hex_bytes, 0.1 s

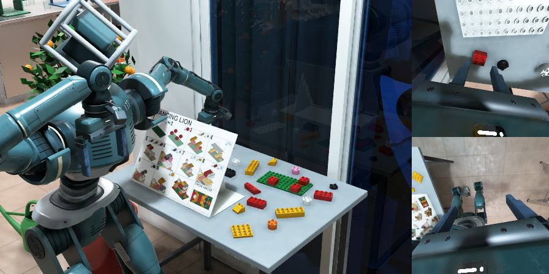R -253 551 1112, 0 100 0, -55 0 -84, 110. L -16 933 2114, -14 98 14, -73 0 -69, 47. Base. Camera 988, -1 41 91, 100 3 0

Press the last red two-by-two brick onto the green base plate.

8008008008008008000008157ED85180080080091E800800800
